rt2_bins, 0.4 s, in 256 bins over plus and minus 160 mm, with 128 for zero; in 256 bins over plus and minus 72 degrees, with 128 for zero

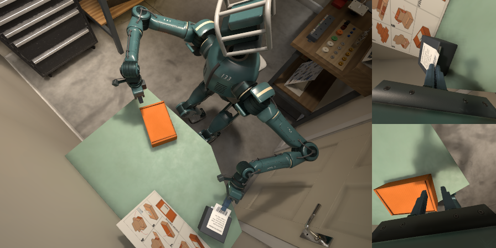R 479 -138 137, 3 10 -99, -21 -97 -11, 34. L 417 531 91, 71 44 -54, -46 -29 -84, 2. Base. Camera 579 326 981, -25 -24 -94, -83 55 8

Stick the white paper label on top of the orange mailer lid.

0 128 128 128 128 128 128 176 128 128 131 128 128 128 254 128 128 128
